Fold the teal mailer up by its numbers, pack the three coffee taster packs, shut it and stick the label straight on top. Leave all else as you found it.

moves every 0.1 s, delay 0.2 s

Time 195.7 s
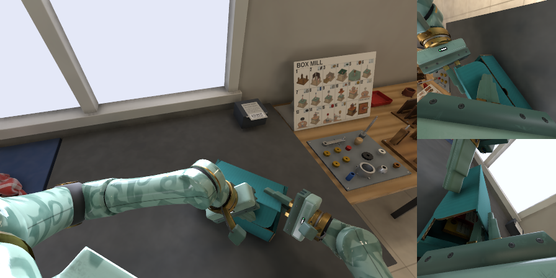C546 R537633320431520569522414547009e584615210 L528633303558582504418558494000e425605299 E525546

hold
hold
L501500505
L502500507
hold
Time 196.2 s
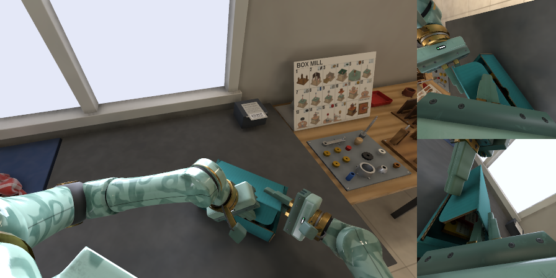C546 R537633320431520570522414547009e584615210 L528634303557582504418558494000e425605299 E525546

hold
hold
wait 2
R497505496505499498500 L497503501500502500500
R497508495509499495500 L494505498500504500500
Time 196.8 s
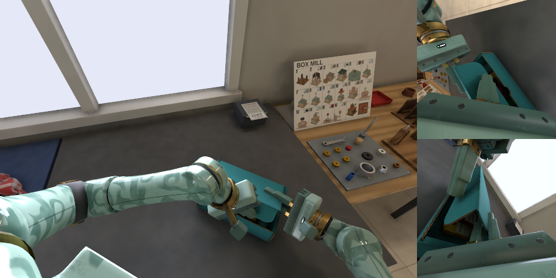C546 R537633320431520570522414547009e584615210 L528634304557582504418557494000e426605300 E525546

R497510494511499494500 L493505496501503500500
R497510494511499494500 L493500495
R497509494507499495500 L491488496
R498510495505499496500 L487479500
